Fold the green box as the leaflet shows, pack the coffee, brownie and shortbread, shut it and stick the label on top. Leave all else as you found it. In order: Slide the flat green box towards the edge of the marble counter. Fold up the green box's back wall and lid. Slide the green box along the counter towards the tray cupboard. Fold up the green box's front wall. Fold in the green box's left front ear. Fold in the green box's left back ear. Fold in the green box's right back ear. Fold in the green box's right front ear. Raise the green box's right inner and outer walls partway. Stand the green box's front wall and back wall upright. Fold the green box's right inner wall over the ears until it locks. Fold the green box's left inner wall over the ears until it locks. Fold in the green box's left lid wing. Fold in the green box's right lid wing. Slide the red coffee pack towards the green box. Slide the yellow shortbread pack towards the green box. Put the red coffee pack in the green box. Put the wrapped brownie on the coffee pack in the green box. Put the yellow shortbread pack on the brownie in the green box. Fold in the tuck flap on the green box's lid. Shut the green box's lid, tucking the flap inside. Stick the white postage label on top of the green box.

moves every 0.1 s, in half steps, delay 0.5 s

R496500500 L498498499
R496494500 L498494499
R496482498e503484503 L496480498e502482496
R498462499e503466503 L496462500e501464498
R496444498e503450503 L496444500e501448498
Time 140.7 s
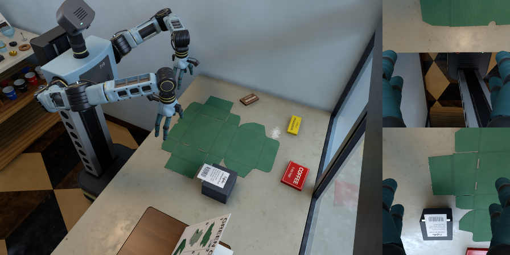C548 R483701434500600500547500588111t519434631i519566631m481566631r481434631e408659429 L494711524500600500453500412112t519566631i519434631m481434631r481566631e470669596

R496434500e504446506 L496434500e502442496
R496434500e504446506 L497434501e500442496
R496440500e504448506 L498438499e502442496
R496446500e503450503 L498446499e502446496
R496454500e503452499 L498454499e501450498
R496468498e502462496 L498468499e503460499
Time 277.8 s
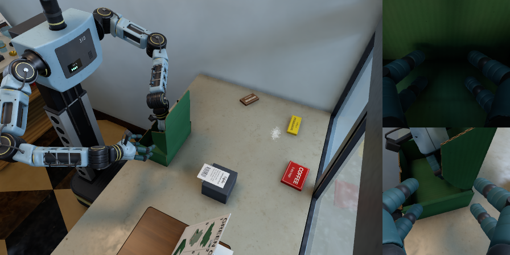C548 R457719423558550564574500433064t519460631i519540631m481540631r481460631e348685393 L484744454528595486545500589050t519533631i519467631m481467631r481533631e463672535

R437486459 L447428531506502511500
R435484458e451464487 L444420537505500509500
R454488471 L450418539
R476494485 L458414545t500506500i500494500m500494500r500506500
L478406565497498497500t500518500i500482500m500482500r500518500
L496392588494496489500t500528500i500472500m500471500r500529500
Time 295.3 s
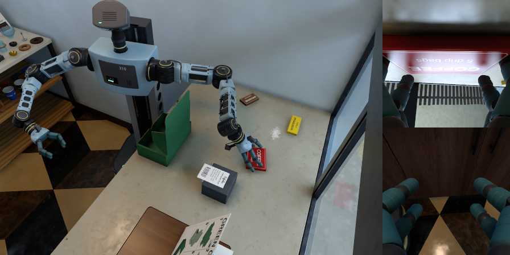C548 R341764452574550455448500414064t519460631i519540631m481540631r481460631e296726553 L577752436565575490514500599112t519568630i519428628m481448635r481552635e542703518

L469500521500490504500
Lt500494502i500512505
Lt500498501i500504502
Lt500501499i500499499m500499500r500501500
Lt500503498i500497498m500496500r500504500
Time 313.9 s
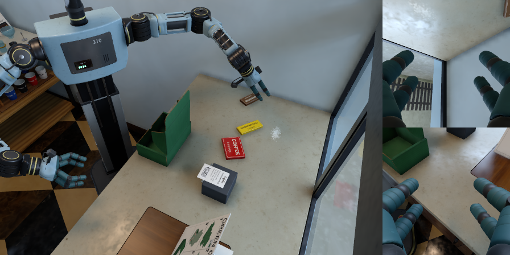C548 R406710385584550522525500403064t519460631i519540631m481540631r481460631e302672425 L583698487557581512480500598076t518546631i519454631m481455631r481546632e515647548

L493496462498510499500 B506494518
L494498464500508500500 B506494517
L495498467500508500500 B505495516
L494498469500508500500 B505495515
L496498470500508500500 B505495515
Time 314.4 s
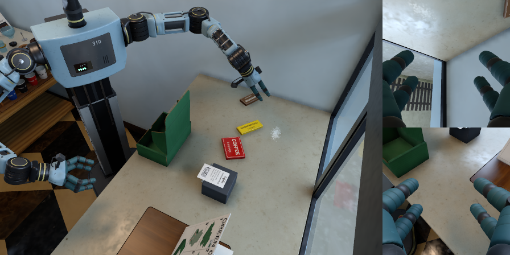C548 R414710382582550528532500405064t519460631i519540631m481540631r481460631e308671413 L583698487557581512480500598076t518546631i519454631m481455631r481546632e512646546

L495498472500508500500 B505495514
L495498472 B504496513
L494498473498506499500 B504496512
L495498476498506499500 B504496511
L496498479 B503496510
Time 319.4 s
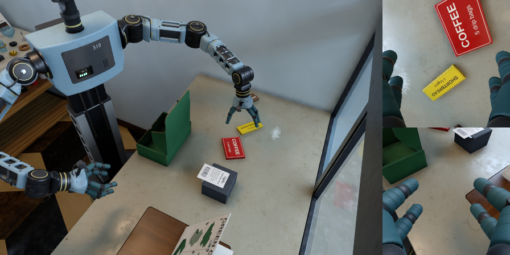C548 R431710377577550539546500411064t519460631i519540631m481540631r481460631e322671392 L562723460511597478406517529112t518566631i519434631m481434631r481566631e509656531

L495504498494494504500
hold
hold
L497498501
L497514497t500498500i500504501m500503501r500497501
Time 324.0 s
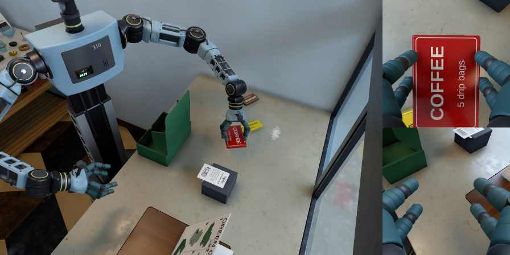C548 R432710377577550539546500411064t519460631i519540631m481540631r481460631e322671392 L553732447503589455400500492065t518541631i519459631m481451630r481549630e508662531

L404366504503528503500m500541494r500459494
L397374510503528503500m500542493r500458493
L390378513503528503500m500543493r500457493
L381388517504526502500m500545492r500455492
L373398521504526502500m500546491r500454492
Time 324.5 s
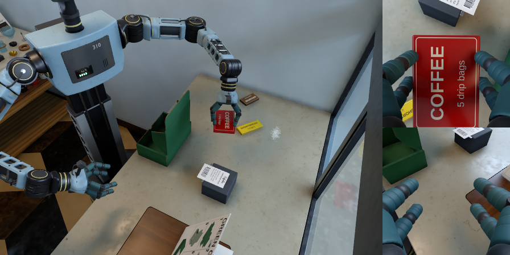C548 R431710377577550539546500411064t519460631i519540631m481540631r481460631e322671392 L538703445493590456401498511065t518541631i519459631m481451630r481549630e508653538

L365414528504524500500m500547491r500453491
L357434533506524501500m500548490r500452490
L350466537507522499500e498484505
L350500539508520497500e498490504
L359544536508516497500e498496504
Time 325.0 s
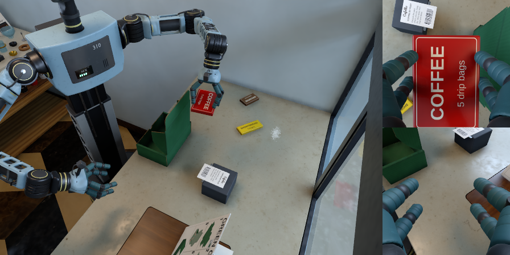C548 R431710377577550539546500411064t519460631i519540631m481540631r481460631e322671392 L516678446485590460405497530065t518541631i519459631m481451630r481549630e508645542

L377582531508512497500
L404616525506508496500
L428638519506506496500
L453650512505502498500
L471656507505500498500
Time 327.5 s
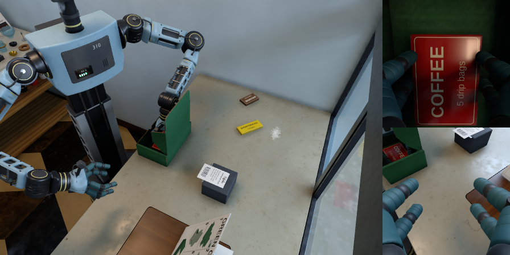C548 R431710377577550539546500411064t519460631i519540631m481540631r481460631e322671392 L473751454487596475411500545072t519545631i519456631m481451631r481549631e506668532

Lm500520501r500481501
Li500501500m500518501r500483501
Lm500516500r500485500
Lm500514500r500487500
L499502502m500512500r500489500
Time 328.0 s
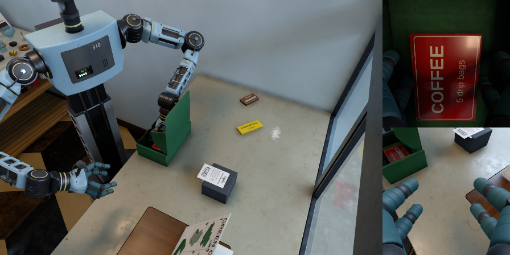C548 R431710377577550539546500411064t519460631i519540631m481540631r481460631e322671392 L473751454487596476411500545108t519562631i519438631m481450635r481549635e506668532

Lm500510500r500491500
Lt500503500i500497500m500503501r500497501
Lm500501501r500499501
Lt500503500m500498501r500502501
Lm500497501r500504501
Lm500495500r500505500
Lm500492498r500508498
Lm500491497r500508497
Lr500507497
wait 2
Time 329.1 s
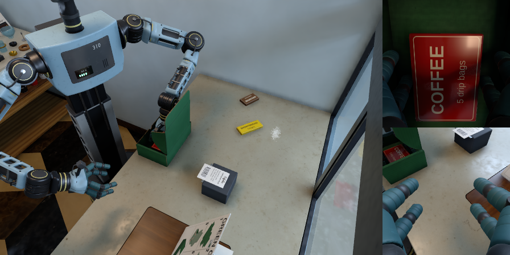C548 R431710377577550539546500411064t519460631i519540631m481540631r481460631e322671392 L473752454487596476411500545112t519564631i519436631m481447634r481554634e506668532

hold
L499470502t500494500i500506500m500504499r500495500e505482502
L498438504t500488500i500511500m500510499r500489500e509468510
L490394513503504499500t500497501i500505501m500504501r500495501
L482364527507506499500t500493501i500512502m500511502r500489502
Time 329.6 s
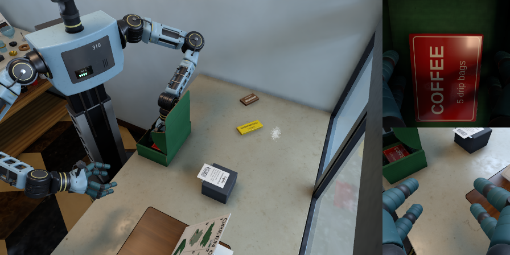C548 R431710377577550539546500411064t519460631i519540631m481540631r481460631e322671392 L473752454487596476411500545112t519564631i519436631m481437632r481564631e506668532

L476346540512510499500t500499500i500501500m500501500r500500499
L478340549516512498500t500494500i500507500m500507500r500494500
L487344560519514497500t500499499i500499499m500500499r500500499
L497348571521516498500t500498500i500503500m500502500r500497500
L519362587524518495500t500493501i500511501m500510501r500489501
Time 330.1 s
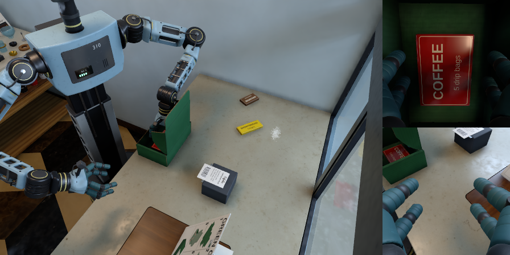C548 R431710377577550539546500411064t519460631i519540631m481540631r481460631e322671392 L472740455488596476411500546097t519557632i519444631m481443632r481556632e507664534

L541380601525520493500t500500499i500498499m500499499r500501499
L569414611526522492500t500502499
L593448615526522490500
L612484613525522487500t500502500
L625510608525520487500i500499500
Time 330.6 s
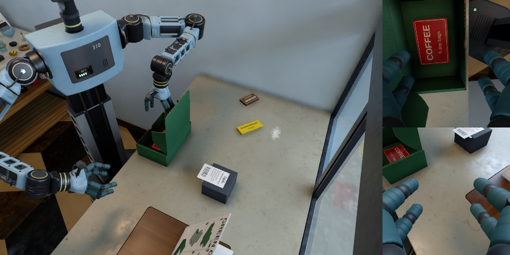C548 R431710377577550539546500411064t519460631i519540631m481540631r481460631e322671392 L469708466488599488415496553086t519552631i519450632m481449632r481551632e508652542

L632528597522518486500
L637540591520516485500
L638548583518516484500
L641554577517516481500
L642558574515514480500
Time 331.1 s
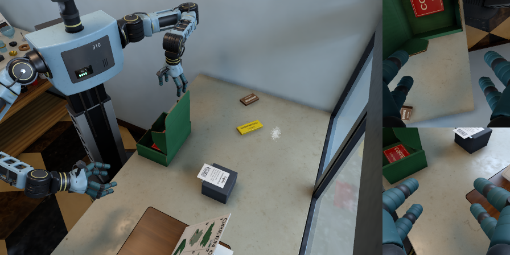C548 R431710377577550539546500411064t519460631i519540631m481540631r481460631e322671392 L487694489495600505424493565088t519552631i519448631m481448631r481552631e502646560

L644560570513514480500
L646562566514514478500
L645562562514514478500
L647564558513514475500
L646564556512512473500
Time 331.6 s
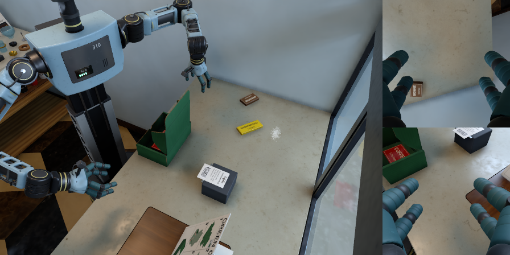C548 R431710377577550539546500411064t519460631i519540631m481540631r481460631e322671392 L516703507506598518431491572089t519553631i519448631m481448631r481552631e494646571

L646568551513512471500
L642574549514512469500
L638584548515512465500e532526446
L625586544513512464500e534526438
L587560530510510472500e523520453
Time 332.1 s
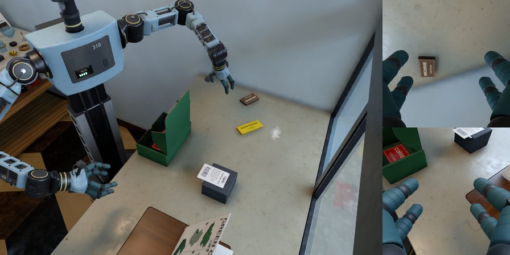C548 R431710377577550539545500411064t519460631i519540631m481540631r481460631e322671392 L547716520521594526437493577089t519553631i519448631m481448631r481552631e495648570

L545530518
hold
hold
L499498502
hold
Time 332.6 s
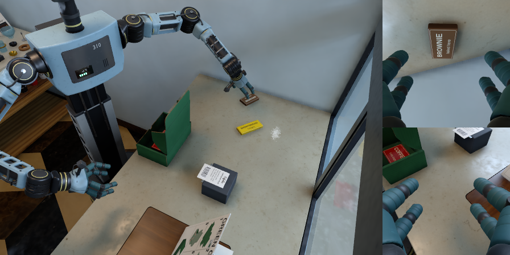C548 R432710377577550539545500411064t519460631i519540631m481540631r481460631e322671392 L576733529542585532442498581089t519553631i519448631m481448631r481552631e501653560

L500500500
L508512508t500495500i500506500m500505500r500494500
L521534522
L535556535t500495500m500505500r500494500
L542568543t500499500i500502500m500502500r500498500
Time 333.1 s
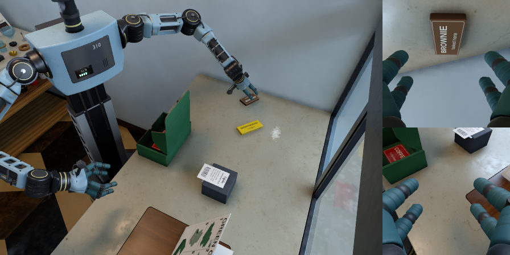C548 R431710378577550539546500411064t519460631i519540631m481540631r481460631e322671392 L580735531547582533444500583089t519553631i519448631m481448631r481552631e502654557

L538566538t500495501i500507501m500507501r500493501
L525558527t500497500i500502500m500503500r500498500
L513542515t500496500i500505500m500505500r500494500
Lt500501500i500500499m500500499r500501500
Lt500501500i500499500m500499500
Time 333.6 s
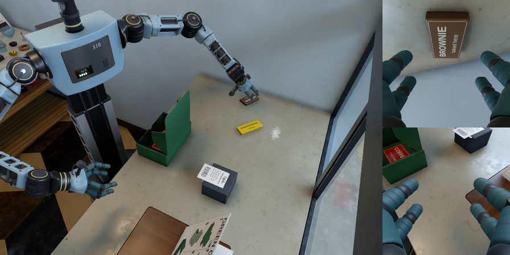C548 R431710377577550539546500411064t519460631i519540631m481540631r481460631e322671392 L584742534547582533443500582079t519548631i519453631m481452631r481547631e503656554

hold
Lt500489500i500513500m500512500r500488500
Li500512500m500512500r500488500
Lt500489500i500512500m500512500r500489500
Lt500488500i500498500m500512500r500488500
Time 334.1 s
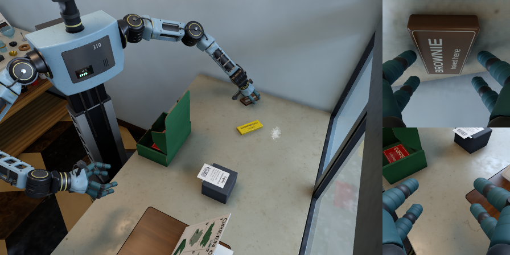C548 R432710377577550539546500411064t519460631i519540631m481540631r481460631e322671392 L589752539547582533444500583071t519544631i519457631m481457631r481543631e505663547

Lt500498499i500503499m500502499r500498499
L497498501t500498499i500510499m500504499r500495499
Lt500498499i500516498m500505499r500495499
Lt500496499i500512498r500494499
L496488500t500491499i500513498m500507499r500493499
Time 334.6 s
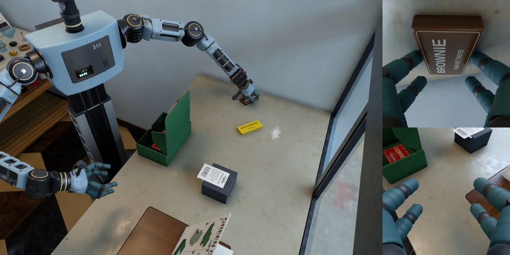C548 R431710377577550539546500411064t519460631i519540631m481540631r481460631e322671392 L589752539547582533444500583052t519534632i519466631m481468631r481532631e505663547

L494470499i500511498r500495499
L493452497t500491499i500511498m500504499r500496499
L491440496
L489434495
L489432495
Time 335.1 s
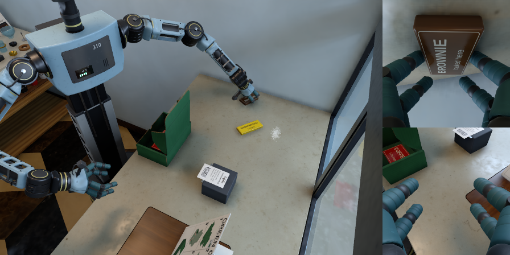C548 R432710377577550539546500411064t519460631i519540631m481540631r481460631e322671392 L589752539547582533444500583048t519533631i519469631m481475630r481524630e505663547

L491444496
L493464497
hold
L497494501
hold
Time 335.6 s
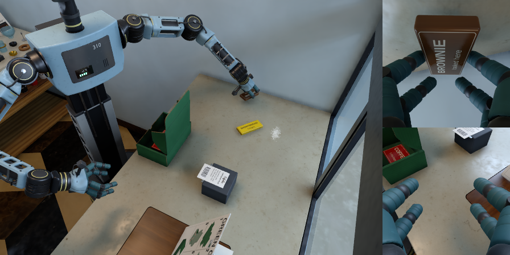C548 R431710378577550539546500411064t519460631i519540631m481540631r481460631e322671392 L587741538547582532444500583045t519530631i519470631m481480629r481520629e504658552

hold
L453474482502514514500
L410448461508526527500
L375428447510536537500
L365424445509538539500
L359424447508538541500
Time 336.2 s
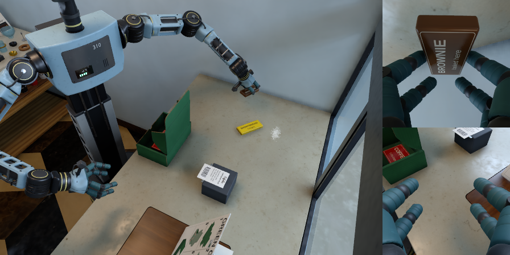C548 R432710377577550539546500411064t519460631i519540631m481540631r481460631e322671392 L587736537547582533444500583043t519530631i519471631m481480629r481520629e503655556

L361426448506538542500
L361426450504538541500
L361428450503536538500
L359426449501536538500
L359426447500534535500
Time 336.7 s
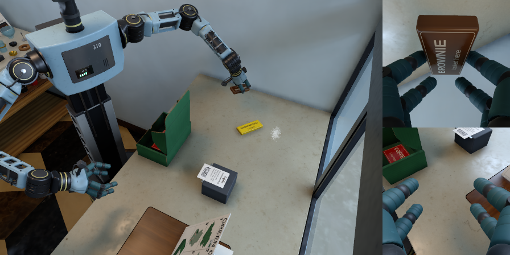C548 R431710378577550539546500411064t519460631i519540631m481540631r481460631e322671392 L570727530538588529460488591042t519529631i519471631m481480629r481520629e498650565

L362426441498534534500
L366426437497532531500
L369426431495532531500
L374426425492530527500
L378428416490530522500
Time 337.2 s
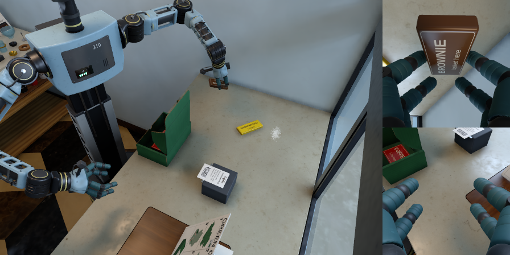C548 R432710377577550539546500411064t519460631i519540631m481540631r481460631e322671392 L541712519520595523490478597042t519529631i519471631m481480629r481520629e493647572

Re500502500 L382434405486528518500e545490432
L390446393484526512500e549484414
L399462381481526505500e550480397
L411492374478524495500e545482387
L422528370476520485500
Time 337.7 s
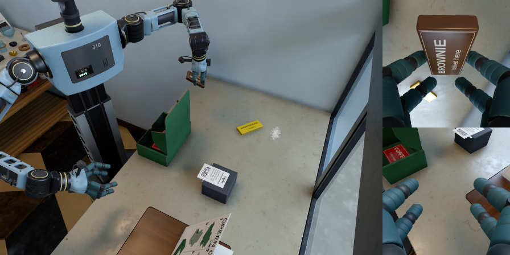C548 R431710377577550539546500411064t519460631i519540631m481540631r481460631e322671392 L513696504505598517518482597042t519529631i519471631m481480629r481520629e495646570

L436572382475516478500
L448606400475512472500
L457632424476510470500
L462646446477506468500
L465656465481504470500e498568429
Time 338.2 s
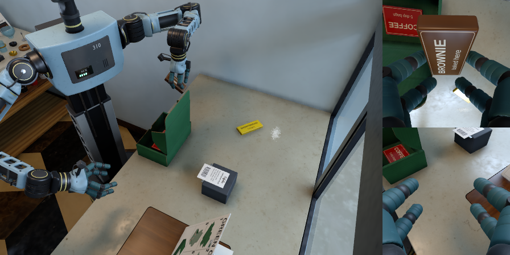C548 R431710377577550539545500411064t519460631i519540631m481540631r481460631e322672392 L491687481502600506537494593042t519529631i519471631m481480629r481520629e505643552

L468660479482504472500e491570435
L470662489483502473500
L473656497485502474500
L477624503
L485584504
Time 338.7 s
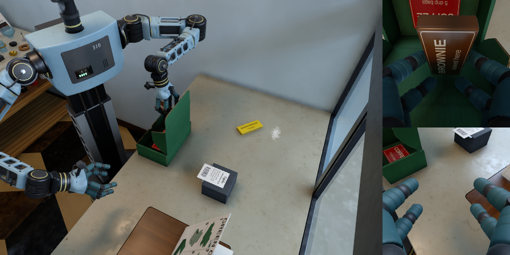C548 R431710377577550539546500411064t519460631i519540631m481540631r481460631e322671392 L481708460521597490544499590042t519529631i519471631m481480629r481520629e509650531

L494548504
L498526504498500499500
hold
L499504502t500496499i500507499
L499502502t500499500i500502500
